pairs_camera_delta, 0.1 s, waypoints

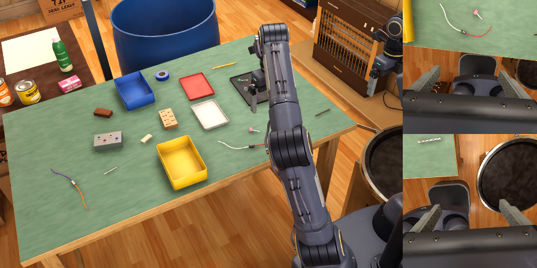R 600 -158 1302, 9 72 69, 89 -36 27, 110. L 210 -97 1205, 9 72 69, 89 -36 26, 110. Base. Camera 1017, -9 -72 -69

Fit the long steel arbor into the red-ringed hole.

R: position x=+0 y=+0 z=+0 rotation rx=+0.1 ry=+0.0 rz=+0.0 | L: position x=+0 y=+0 z=+0 rotation rx=+0.1 ry=+0.0 rz=+0.0 | base forward=+65 left=+0 turn_left=+0.0
